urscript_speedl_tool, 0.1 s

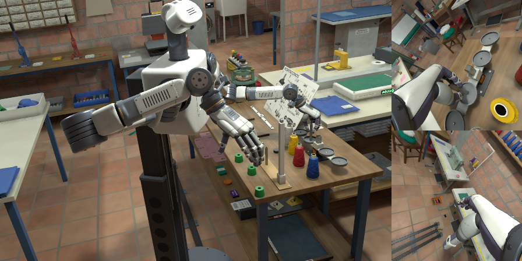R 71 500 860, 0 100 0, 82 0 -57, 96, tips 15 -12 123, 21 106 124, 4 106 125, -13 107 122, -28 104 102. L 498 862 1656, 1 100 0, -93 1 36, 9, tips 15 -32 125, 24 -56 126, 7 -57 126, -10 -41 66, -22 -39 59. Base. Camera 976, -4 44 90, 100 10 0

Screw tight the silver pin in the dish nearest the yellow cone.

speedl(in_tool([0.000, 0.000, 0.000, 0.00, 0.00, 0.00]), a=5) # right
rq_move(0) # right
set_thumb([0.000, 0.000, 0.000]) # right
set_index([0.000, 0.000, 0.000]) # right
set_middle([0.000, 0.000, 0.000]) # right
set_ring([0.000, 0.000, 0.000]) # right
set_little([0.000, 0.000, 0.000]) # right
speedl(in_tool([0.000, -0.005, 0.010, 0.00, 0.00, 0.70]), a=5) # left
rq_move(255) # left
set_thumb([0.009, -0.066, -0.020]) # left
set_index([-0.010, -0.010, -0.010]) # left
set_middle([-0.010, 0.036, -0.012]) # left
set_ring([0.000, 0.000, -0.011]) # left
set_little([0.000, 0.000, 0.000]) # left
set_base([0.000, 0.000, 0.00])
